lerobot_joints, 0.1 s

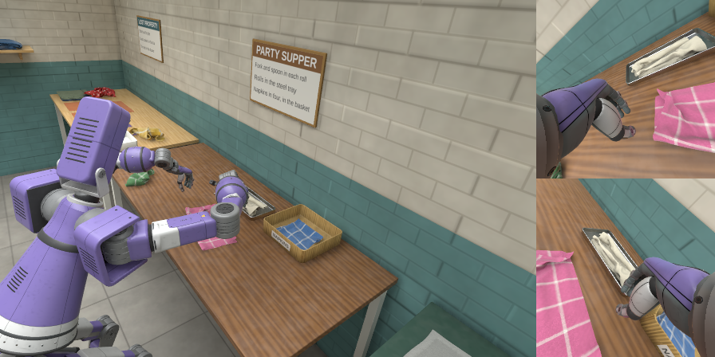R joints 125 38 -94 81 70 -56 38, 682 -155 117, 3 1 -100, 98 20 3, 25, tips 15 27 124, 21 67 125, 4 66 125, -12 67 122. L joints 116 39 -80 91 55 -71 54, 654 143 117, 3 0 -100, -100 2 -3, 26, tips 15 -26 124, 21 -68 125, 4 -67 125, -12 -68 122. Torso joints 341. Base. Camera -338 -921 937, 76 46 -46, 55 -83 7
{"right_j1.pos": 125.4, "right_j2.pos": 38.3, "right_j3.pos": -94.0, "right_j4.pos": 80.7, "right_j5.pos": 69.8, "right_j6.pos": -55.9, "right_j7.pos": 38.3, "right_grip.pos": 26, "right_thumb_x.pos": 15.3, "right_thumb_y.pos": 26.7, "right_thumb_z.pos": 124.0, "right_index_x.pos": 20.7, "right_index_y.pos": 66.5, "right_index_z.pos": 125.3, "right_middle_x.pos": 3.8, "right_middle_y.pos": 66.3, "right_middle_z.pos": 124.9, "right_ring_x.pos": -12.2, "right_ring_y.pos": 67.0, "right_ring_z.pos": 121.5, "left_j1.pos": 116.4, "left_j2.pos": 38.8, "left_j3.pos": -80.5, "left_j4.pos": 90.7, "left_j5.pos": 54.6, "left_j6.pos": -71.3, "left_j7.pos": 54.1, "left_grip.pos": 28, "left_thumb_x.pos": 15.4, "left_thumb_y.pos": -26.2, "left_thumb_z.pos": 124.4, "left_index_x.pos": 21.1, "left_index_y.pos": -67.7, "left_index_z.pos": 125.4, "left_middle_x.pos": 3.8, "left_middle_y.pos": -67.5, "left_middle_z.pos": 125.2, "left_ring_x.pos": -12.2, "left_ring_y.pos": -68.0, "left_ring_z.pos": 121.6, "t1.pos": 341.0, "forward.pos": 0.0, "left.pos": 0.0, "turn_left.pos": 0.0}

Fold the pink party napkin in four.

{"right_j1.pos": 125.3, "right_j2.pos": 38.2, "right_j3.pos": -94.0, "right_j4.pos": 80.5, "right_j5.pos": 69.8, "right_j6.pos": -55.8, "right_j7.pos": 38.2, "right_grip.pos": 26, "right_thumb_x.pos": 15.5, "right_thumb_y.pos": 26.0, "right_thumb_z.pos": 123.8, "right_index_x.pos": 20.6, "right_index_y.pos": 67.4, "right_index_z.pos": 125.6, "right_middle_x.pos": 3.7, "right_middle_y.pos": 67.1, "right_middle_z.pos": 124.7, "right_ring_x.pos": -12.1, "right_ring_y.pos": 67.3, "right_ring_z.pos": 122.0, "left_j1.pos": 116.3, "left_j2.pos": 38.8, "left_j3.pos": -80.5, "left_j4.pos": 90.5, "left_j5.pos": 54.6, "left_j6.pos": -71.2, "left_j7.pos": 53.9, "left_grip.pos": 28, "left_thumb_x.pos": 15.3, "left_thumb_y.pos": -26.3, "left_thumb_z.pos": 124.4, "left_index_x.pos": 20.5, "left_index_y.pos": -67.4, "left_index_z.pos": 125.7, "left_middle_x.pos": 4.4, "left_middle_y.pos": -67.0, "left_middle_z.pos": 124.8, "left_ring_x.pos": -12.1, "left_ring_y.pos": -67.8, "left_ring_z.pos": 121.6, "t1.pos": 341.0, "forward.pos": 1.4, "left.pos": -32.6, "turn_left.pos": 3.3}
